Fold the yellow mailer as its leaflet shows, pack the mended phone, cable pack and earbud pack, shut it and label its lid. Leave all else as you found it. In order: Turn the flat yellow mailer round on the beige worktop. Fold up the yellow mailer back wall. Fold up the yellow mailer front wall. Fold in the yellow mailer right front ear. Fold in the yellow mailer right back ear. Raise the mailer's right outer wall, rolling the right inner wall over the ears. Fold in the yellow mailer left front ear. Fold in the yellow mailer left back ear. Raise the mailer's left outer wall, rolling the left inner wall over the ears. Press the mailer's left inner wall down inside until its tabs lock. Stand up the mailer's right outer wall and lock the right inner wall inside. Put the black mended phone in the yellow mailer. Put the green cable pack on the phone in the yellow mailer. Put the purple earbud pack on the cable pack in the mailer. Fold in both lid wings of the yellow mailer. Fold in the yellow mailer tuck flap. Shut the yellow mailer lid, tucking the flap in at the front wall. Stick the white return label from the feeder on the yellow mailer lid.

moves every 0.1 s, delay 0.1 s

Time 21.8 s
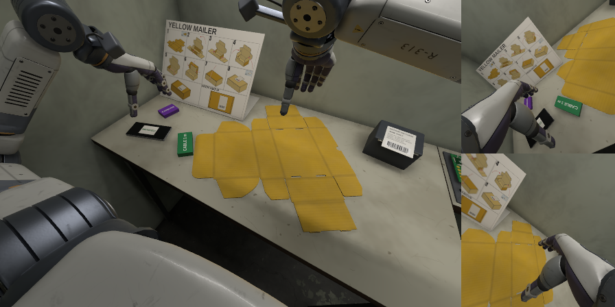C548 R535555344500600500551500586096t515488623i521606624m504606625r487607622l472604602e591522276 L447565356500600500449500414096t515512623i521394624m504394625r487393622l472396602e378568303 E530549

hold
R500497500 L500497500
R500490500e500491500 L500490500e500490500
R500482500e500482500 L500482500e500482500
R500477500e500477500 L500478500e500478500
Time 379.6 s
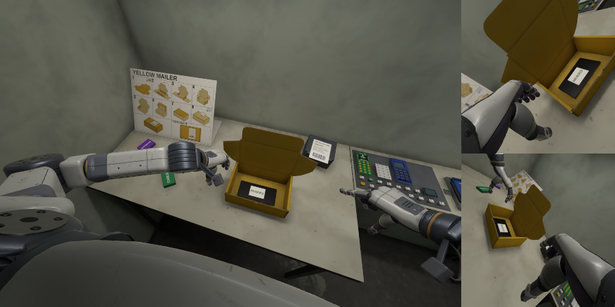C552 R586619295488597523457474587072t515488623i515605624m507544574r490540566l478539559e635545197 L481639338499600500432499426072t515497625i521410626m504409625r488409621l472408608e381579300 E518552

L434502514500518499500
L440502513500516500500
L446501512500514500500
L450502511500514500500
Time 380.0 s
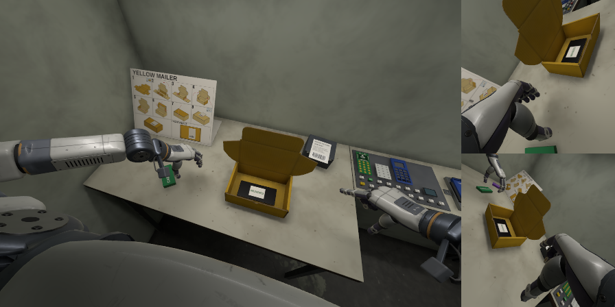C552 R586619296488597523457474587072t515488623i515605624m507544574r490540566l478539559e635545197 L455640344499600500417499445072t515497625i521410626m504409625r488409621l472408608e370559290 E518552

L450502511500514500500
L451503510500514500500
L464501507500511499500
L483500504
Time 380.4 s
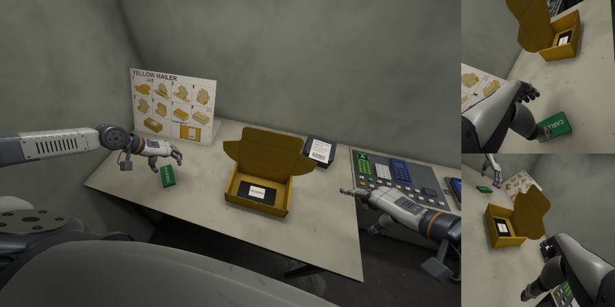C552 R586619296488597523457474587072t515488623i515605624m507544574r490540566l478539559e635545197 L434641349499600500408499461072t515497625i521410626m504409625r488409621l472408608e367552286 E518552

hold
hold
hold
hold
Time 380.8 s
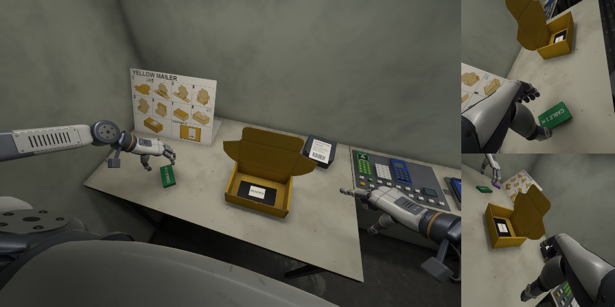C552 R586619295488597523457474587072t515488623i515605624m507544574r490540566l478539559e635545197 L432641349500600500407500464072t515497625i521410626m504409625r488409621l472408608e367552286 E518552

L500503500
L500516500
L501531500
L501538499
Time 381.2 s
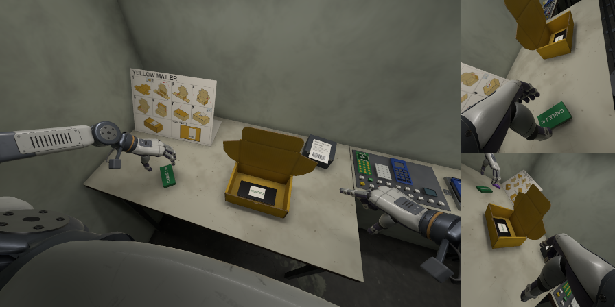C552 R586619296488597523457474587072t515488623i515605624m507544574r490540566l478539559e635545197 L432645349500600500407500464072t515497625i521410626m504409625r488409621l472408608e368556288 E518552

L501536500
L500529500
L501524499
L500519499
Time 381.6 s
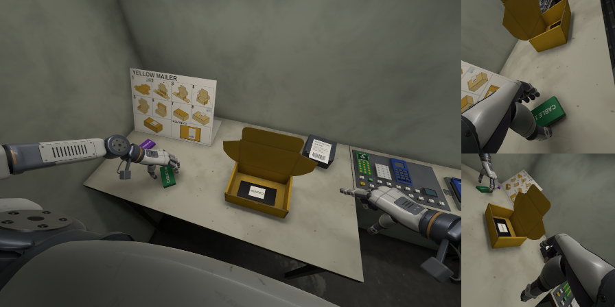C552 R586619295488597523457474587072t515488623i515605624m507544574r490540566l478539559e635545197 L433658349500600500407500464072t515497625i521410626m504409625r488409621l472408608e370563290 E518552

L500516499
L500509500
hold
hold
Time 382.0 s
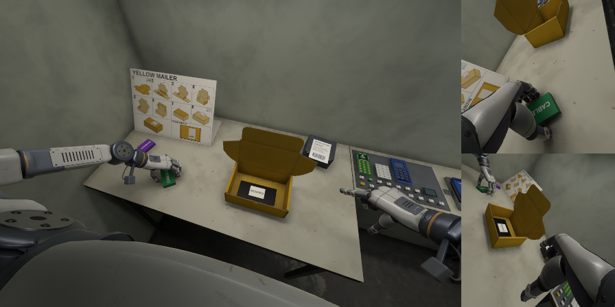C552 R586619296488597523457474587072t515488623i515605624m507544574r490540566l478539559e635545197 L433663349500600500407500464072t515497625i521410626m504410625r488409621l472408608e371566291 E518552

Lt500489500i500511500m500512500r500512500l500516501
hold
Lt500489500i500511500m500512500r500512500l500514500
L499502500t500490500i500511500m500512500r500512500l500511500
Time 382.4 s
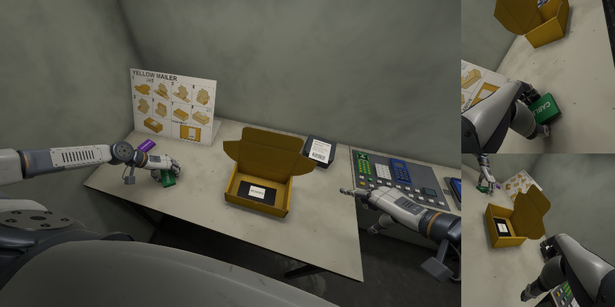C552 R586619296488597523457474587072t515488623i515605624m507544574r490540566l478539559e635545197 L433663349500600500407500464054t515489625i521418626m504421625r488420621l472423609e371566291 E518552

Lt500490500i500512500m500512500r500512500l500506500
Lt500495500i500512500m500507500r500510500l500506500
Lt500498499i500499499m500500499r500501500l500498500
Lt500492499i500499499m500499499r500501499
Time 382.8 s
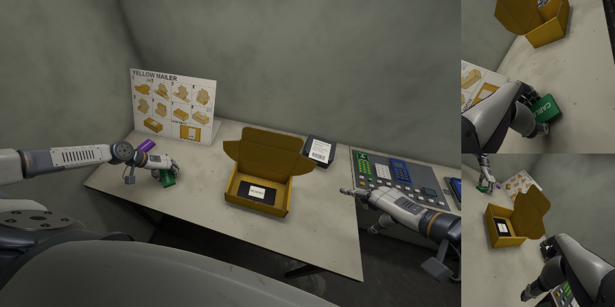C552 R586619296488597523457474587072t515488623i515605624m507544574r490540566l478539559e635545197 L433663349501600500407501464047t516489625i521426626m504427626r487429622l472430609e371566291 E518552

Lt499489499i500500499m500500499
Lt499488499i500503500m500503500r500501500l501500500
Lr500501500l500502500
Lt499490499i500504500
hold
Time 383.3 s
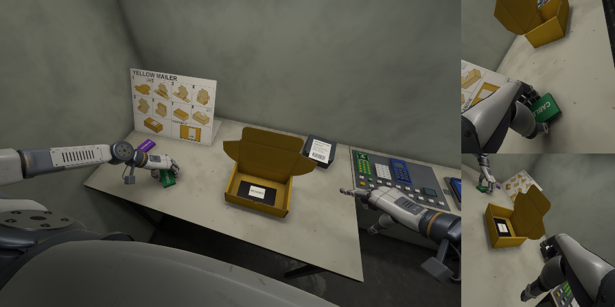C552 R586619296488597523457474587072t515488623i515605624m507544574r490540566l478539559e635545197 L433663349500600500407501464046t516486625i521425626m504426625r487427622l472429609e371566291 E518552

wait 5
L500492500
L500482500
L500470501
L501464499500499500500
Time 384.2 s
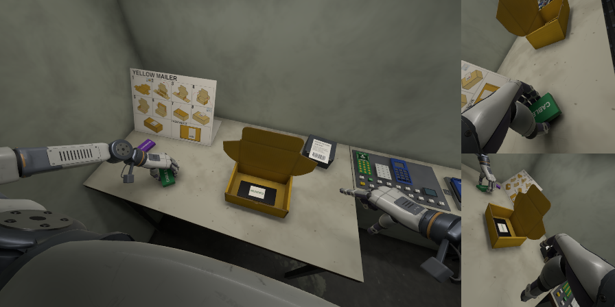C552 R586619295488597523457474587072t515488623i515605624m507544574r490540566l478539559e635545196 L433659349500600500407500464046t515486624i521425626m504426626r487426622l472429609e370562290 E518552

L505460499500497500500
L511462498499495500500
L522471496499490500500
L531481494500486500500
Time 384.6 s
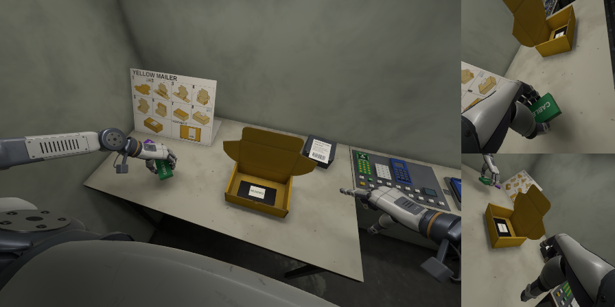C552 R586619296488597523457474587072t515488623i515605624m507544574r490540566l478539559e635545197 L436643349500600500409500459046t515486624i521425626m504426626r487426622l472429609e368554287 E518552

L537486493500483500500
L537489493500483500500
L538492493500482500500
L540493493500481500500t498490499m500504499r501502499
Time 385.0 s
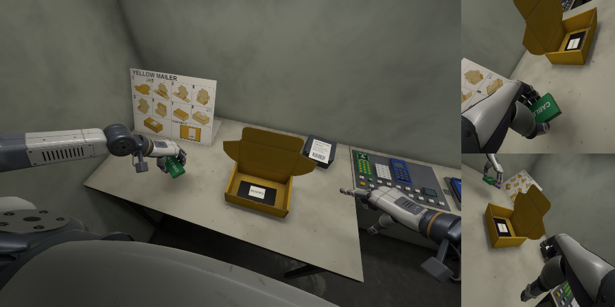C552 R586619295488597523457474587072t515488623i515605624m507544574r490540566l478539559e635545197 L449638346500600500419499442046t515486624i521425626m504426626r487426622l472429609e368556288 E518552

L549492492500478500500
L558492491500476500500e529552531
L562493490501478500500
L565496488501482500500
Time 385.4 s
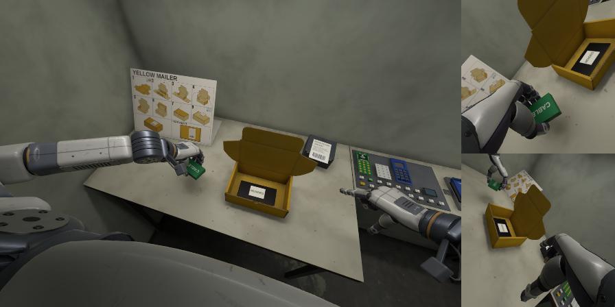C552 R586620296489597523457474587072t515488623i515605624m507544574r490540566l478539559e635546197 L472635342500600499442499418046t514486624i521425626m504426626r488426621l472429609e380578301 E518552

L566501485500486500500
L567504484500490500500
L568506484500492501500e578546524
L568505484500492501500e581536519
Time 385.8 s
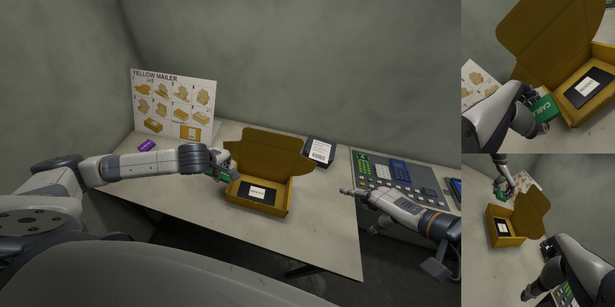C552 R586620295489597523457475587072t515488623i515605624m507544574r490540566l478539559e635546197 L498635335500600500459500409046t514486624i521425626m504426626r488426621l472429609e409602312 E518552

L569505484500492500500e582529512
L561504485500493500500e572521505
L536502490500496500500
hold
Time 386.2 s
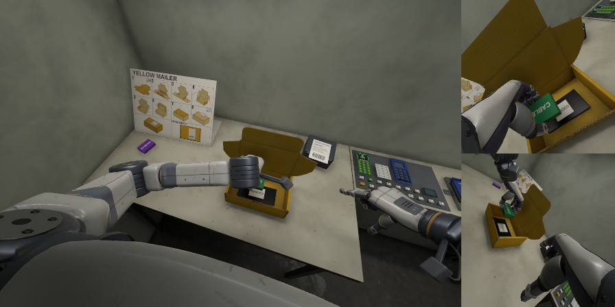C552 R586620295488597523457474587072t515488623i515605624m507544574r490540566l478539559e635546197 L524637329500600500469500405046t514486624i521425626m504426626r488426621l472429609e436610315 E518552

L499500500
Lt500490499m500505498r500501500
hold
hold
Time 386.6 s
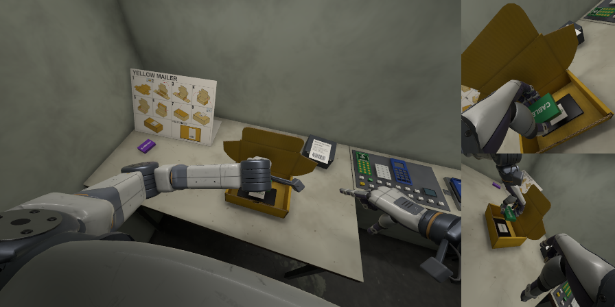C552 R586620295489597523457474587072t515488623i515605624m507544574r490540566l478539559e636546197 L525637329500600500469500405046t514486624i521425626m504426626r488426622l472429609e437610315 E518552

hold
L500500500
hold
hold
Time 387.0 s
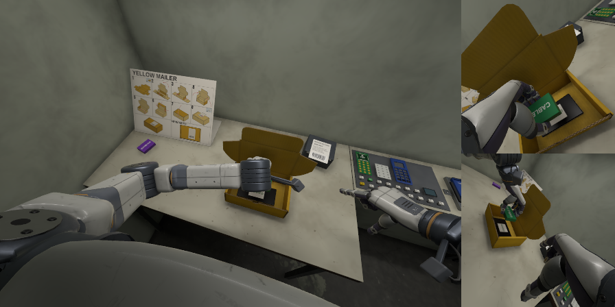C552 R586620296488597523457474587072t515488623i515605624m507544574r490540566l478539559e635546197 L525637329500600500469500405046t515486624i521425626m504426625r488426622l472429609e437610315 E518552

hold
L501500500
hold
L504511501
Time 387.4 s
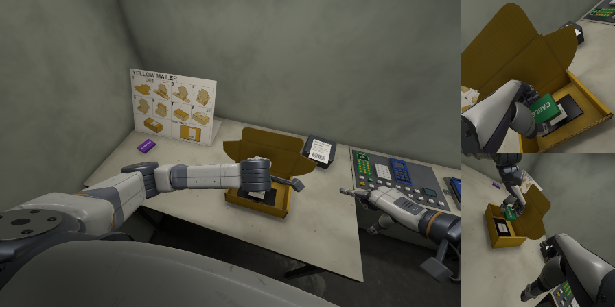C552 R586620295488597523457474587072t515488623i515605624m507544574r490540566l478539559e635546197 L525637329500600500469500405046t515486624i521425626m504426625r488426622l472429609e437610315 E518552

L509527503
L510536503
L507536502
L503532500
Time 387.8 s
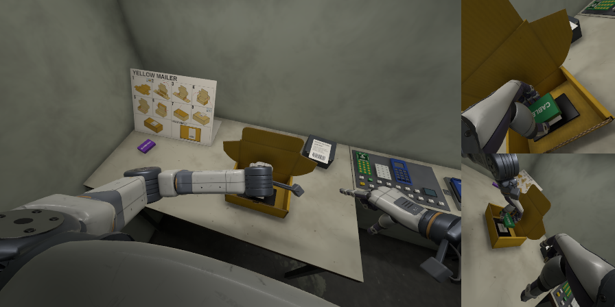C552 R586620295488597523457474587072t515488623i515605624m507544574r490540566l478539559e635546197 L528650330500600499469499405046t515486624i521425626m504426625r488426622l472429609e438614311 E518552

L500528500e497505494
L499522500e498503496
L499517500e498502497
L500510500t501490499i499503499m501504499
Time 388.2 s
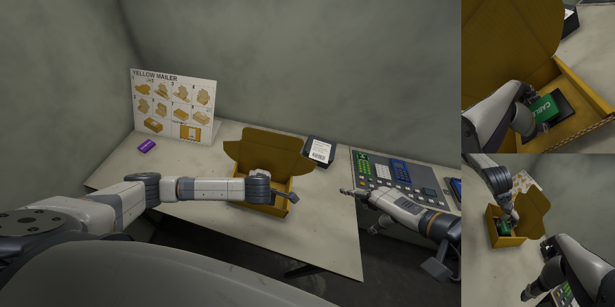C552 R586620295488597523457474587072t515488623i515605624m507544574r490540566l478539559e635546197 L529659330500600500469500405046t515486624i521425626m504426625r488426622l472429609e437615309 E518552

hold
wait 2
Lt500491499
Lt500496500i500501500m500502500
Lt500501500i500499500m500499500r500499500
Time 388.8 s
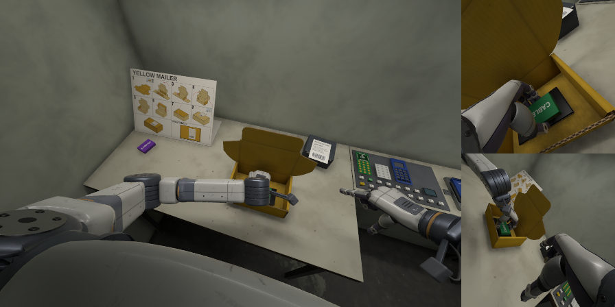C552 R586620296488597523457474587072t515488623i515605624m507544574r490540566l478539559e635546197 L529660330500600500469500405046t515487625i521425625m504426625r488426622l472429609e437616309 E518552

Lt500503500i500497500m500497500r500497500l500497500
Lt500504500i500495500m500495500r500495500l500495500
Lt500506499i500490500m500489500r500490500l500484500
Lt500504499i500489500m500488500
Lt500501500i500490500m500489500r500494500
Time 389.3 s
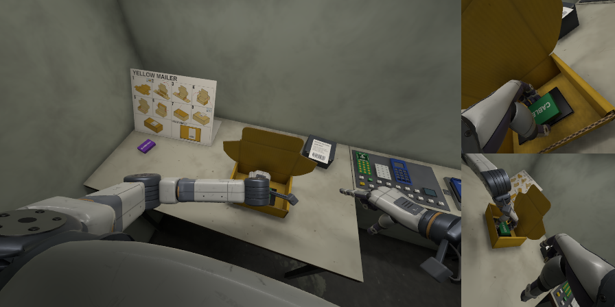C552 R586620296488597523457474587072t515488623i515605624m507544574r490540566l478539559e635546197 L529660330500600500469500405061t515493624i521417625m504417625r488417622l472416609e437616309 E518552

Li500496500m499493500
Li500501500m500499500
Lt500499500m500503500
Lt500499500m500504500
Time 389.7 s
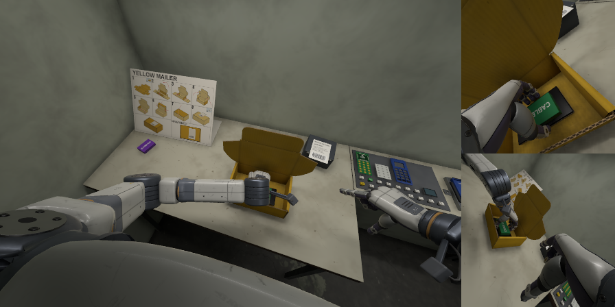C552 R586620295488597523457474587072t515488623i515605624m507544574r490540566l478539559e635546197 L528660330500600500469500405064t515492624i521414625m504412625r488415622l472413609e437616309 E518552

Lt500497500i500502500m500500501
Lt500492500i500504500m500501500
Lt500491500i500505500
Lt500495500i500503501
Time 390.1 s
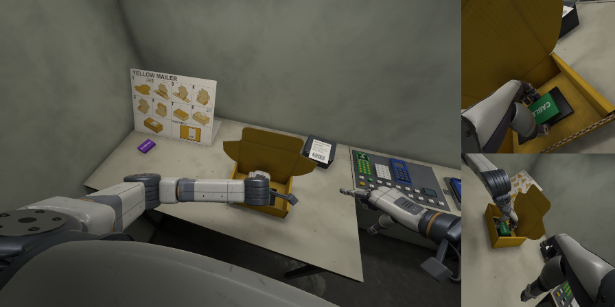C552 R586620295488597523457474587072t515488623i515605624m507544574r490540566l478539559e635546197 L529660330500600500469500405058t515488624i521417625m504414625r488415622l472413609e437616309 E518552

Lt500497500i500503500m500502500r500507500l500506500
Lt500499500i500502500m500501500
Li500501500
Lt500499500
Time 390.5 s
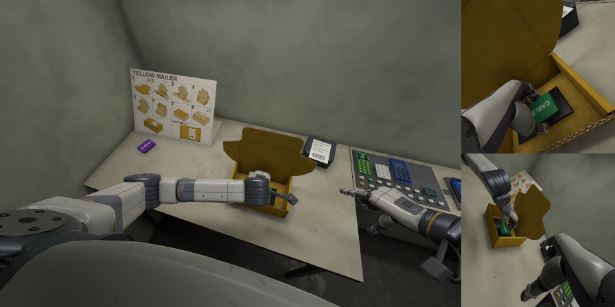C552 R586620296488597523457474587072t515488623i515605624m507544574r490540566l478539559e635546197 L529660330500600500469500405055t515487625i521418625m504416625r488422622l472419609e437616309 E518552

Lt500500499
Lm500499500
Lt500501500
Lt500503500i500498500m500500501r500493500l500494500
L499497500t500510501i500491500m500495501r500487500l501492500
L499486500i501488500m500494500l501492500
L499474500t500507500i501491500
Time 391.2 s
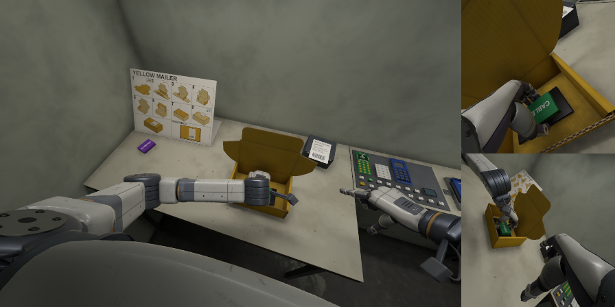C552 R586620295488597523457474587072t515488623i515605624m507544574r490540566l478539559e635546197 L528659330500600500469500405065t515492625i521413626m504413626r488413622l472412609e437615309 E518552

L497465499i500498500l500496499
L493462499500499500500
L485462500500498500500e494489511
L475466502500495500500
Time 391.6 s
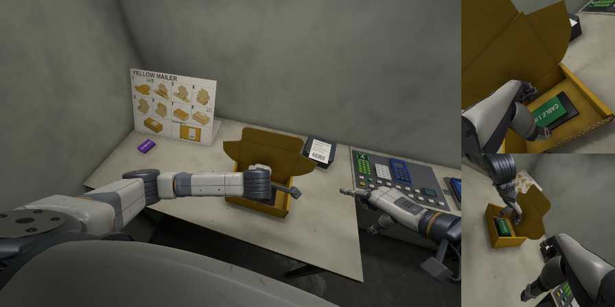C552 R586620295488597523457474587072t515488623i515605624m507544574r490540566l478539559e635546197 L526645330500600500470500405073t515497624i521409626m504409625r488409622l473408608e436612313 E518552

L459475507500491501500
L446485511500487501500
L437492513500485500500e449488491
L432494515500484500500e444483488
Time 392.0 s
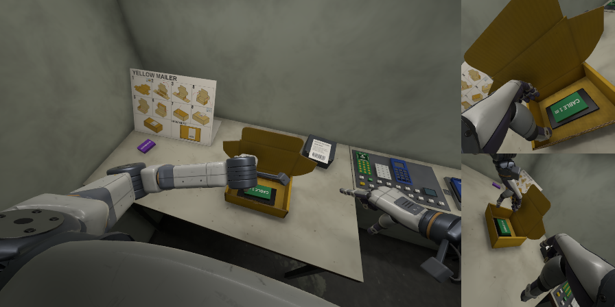C552 R586620295488597523457474587072t515488623i515605624m507544574r490540566l478539559e635545197 L508636333500600500483500401073t515497624i521409626m504409625r488409622l472407608e420608312 E518552

L432496517500483500500e444480486
L434497520499483501500e448477485
L436499524500483501500e452475483
L438501529500482501500e457472484
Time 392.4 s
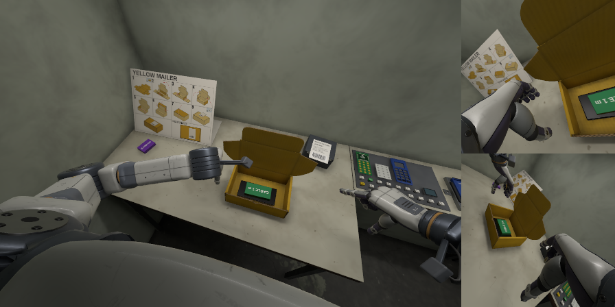C552 R586620295488597523457474587072t515488623i515605624m507544574r490540566l478539559e635546197 L481634341500600500507500400073t515497624i521409626m504409625r488409622l472407608e398599306 E518552

L440504534500482500500
L441504539500481500500
L442505539500481500500
L443505540500481501500
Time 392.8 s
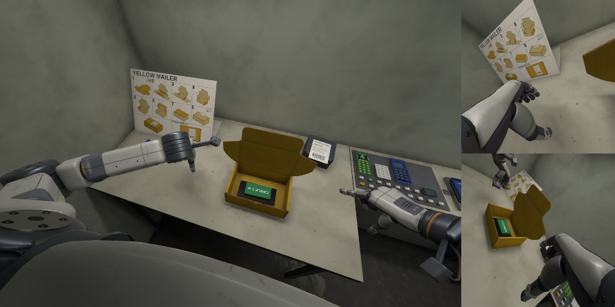C552 R586620296488597523457474587072t515488623i515605624m507544574r490540566l478539559e635546197 L459635353500600500529500404073t515497624i521409626m504409625r488409622l472407608e388591301 E518552

L443506539500481501500
L442506540501481500500e491486498
L442505539501481500500e493488500
L442504539501482501500
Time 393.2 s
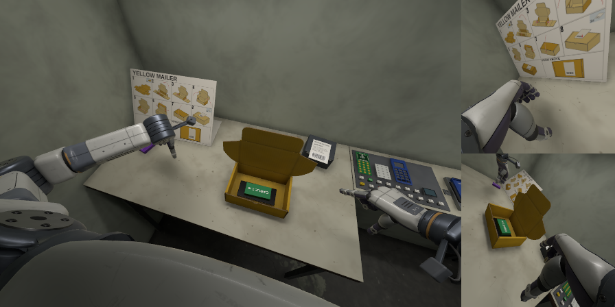C552 R586620295488597523457474587072t515488623i515605624m507544574r490540566l478539559e635546197 L432638372500600500557499418073t515497624i521409626m504409625r488409622l472407608e381583299 E518552

L442505539500482501500
L442505539500481500500
L442506539500481500500
L450505534501483501500
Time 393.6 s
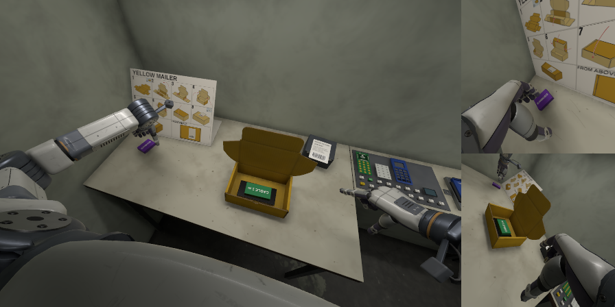C552 R586619296488597523457474587072t515488623i515605624m507544574r490540566l478539559e635545197 L412639386500600499574499433073t515497624i521409626m504409625r488409622l472407608e382583301 E518552

L470503520
L490501507501497501500
hold
hold
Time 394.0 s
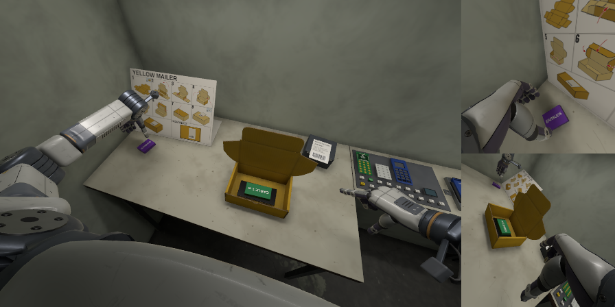C552 R586619295488597523457474587072t515488623i515605624m507544574r490540566l478539559e635545196 L398641395500600500584500445073t515497624i521409626m504409625r488409622l472407608e386585304 E518552

hold
hold
L501517501
L501532501
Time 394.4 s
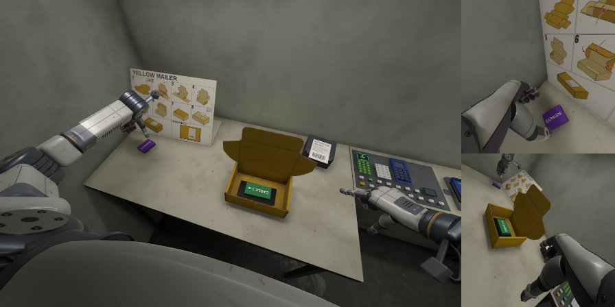C552 R586619295488597523457474587072t515488623i515605624m507544574r490540566l478539559e635546197 L398641395500600500584500445073t515497624i521409626m504409625r488409622l472407608e387585304 E518552

L502539500e510513502
L501535500e509510502
L501529500
L501524500
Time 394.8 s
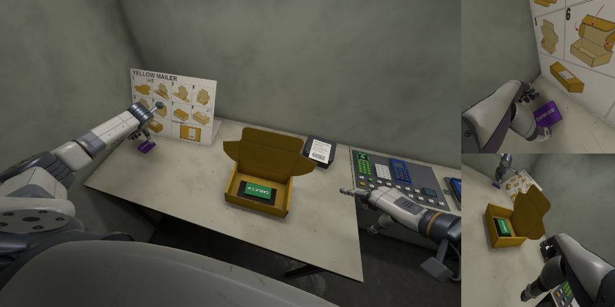C552 R586620295488597523457474587072t515488623i515605624m507544574r490540566l478539559e635546197 L398655395500600500584500445073t515497624i521409626m504409625r488409622l472407608e390590305 E518552

L500519500
L500516499
hold
L500503500
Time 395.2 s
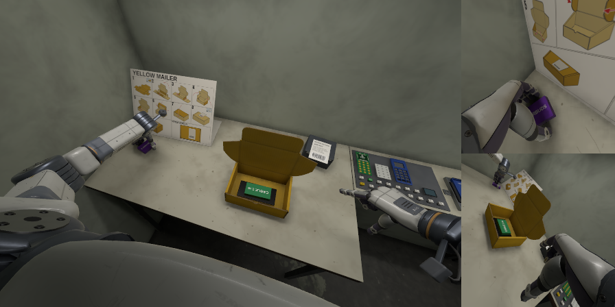C552 R586620295488597523457474587072t515488623i515605624m507544574r490540566l478539559e635546197 L399663395500600500584500445073t515497624i521409626m504409625r488409622l472407608e392593305 E518552

hold
hold
Lt500487500i500511500m500512501r500512500l500510501
hold
Lt500488500i500511500m500512500r500512500l500514501
